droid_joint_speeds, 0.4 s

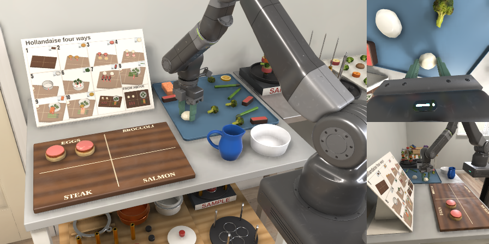R joints -22 61 74 0 46 90, 615 157 19, 0 0 -100, -92 -38 0, 44. Torso joints 517. Base. Camera -384 551 696, 78 -30 -55, -34 -94 3

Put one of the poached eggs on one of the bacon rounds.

[0.00, 0.00, -0.01, 0.00, 0.01, 0.00, 0.69, 0.000, 0.000, 0.000, 0.000]
